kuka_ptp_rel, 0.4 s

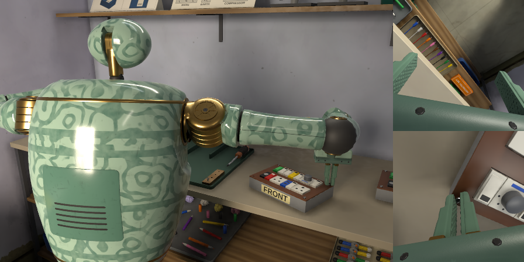R joints -39 85 44 88 117 -98 25, 389 -610 60, 0 0 -100, 1 100 0, 7. L joints 83 74 -67 120 127 -118 106, 437 351 126, -1 0 -100, -37 93 0, 110. Torso joints 219. Base. Camera -736 -375 595, 93 18 -31, 18 -98 -2

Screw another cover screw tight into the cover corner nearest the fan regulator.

R: PTP_REL {A1 -0.04, A2 0.32, A3 -0.23, A4 -0.61, A5 0.46, A6 -0.01, A7 48.06}
R: GRIP(0.0)
L: PTP_REL {A1 0.04, A2 -0.03, A3 -0.02, A4 0.03, A5 0.02, A6 -0.04, A7 0.09}
